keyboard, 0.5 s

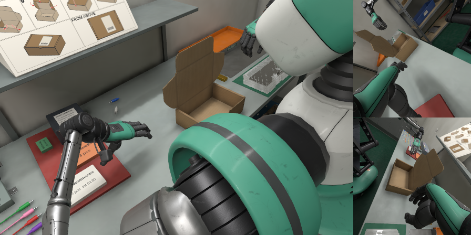R 297 468 895, 0 100 0, -90 0 -43, 32, tips 15 24 124, 21 70 126, 4 70 125, -13 71 121, -27 73 109. L -175 596 505, -6 99 13, -78 4 -62, 96, tips 15 36 107, 21 -130 107, 4 -131 108, -12 -131 105, -31 -123 86. Base. Camera 1470, -2 67 74, 100 3 0

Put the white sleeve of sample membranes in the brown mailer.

R> x1 L> a95 f15 s59 q2 j1
